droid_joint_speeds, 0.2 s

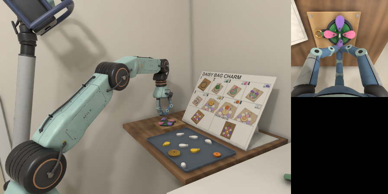R joints -28 38 46 -7 84 -119, 574 277 66, 0 -1 -100, -84 55 -1, 6, tips 0 -12 145, 9 5 145, -8 5 145. Torso joints 64. Base. Camera 27 -596 390, 45 87 -22, 88 -47 -7

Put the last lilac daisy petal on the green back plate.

[0.00, 0.03, 0.05, 0.00, -0.07, -0.01, 0.99, 0.000, 0.000, 0.000, 0.000, 0.000, 0.000, 0.000, 0.000, 0.000, 0.000, 0.000, 0.000, 0.00]
